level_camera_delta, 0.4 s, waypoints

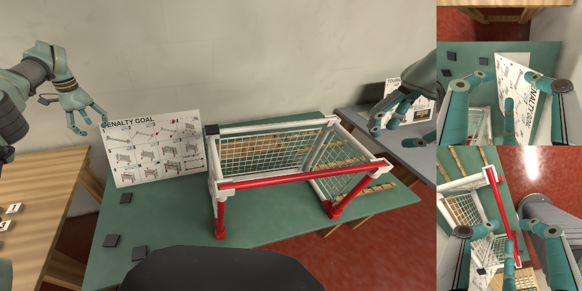R 352 228 278, 1 100 0, -56 1 -83, 41, tips 0 -29 147, 25 15 147, -25 14 146. L -467 417 531, 1 100 0, -69 0 72, 59, tips 0 38 147, 32 -19 147, -33 -19 147. Base. Head 3 44. Camera 715, 0 70 72, 100 -1 0

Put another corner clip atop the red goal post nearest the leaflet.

R511505504500500501500t500500500i500500500m500500500 L510498503500500501501t500500500i500500500m500499500 B522424613 E500500
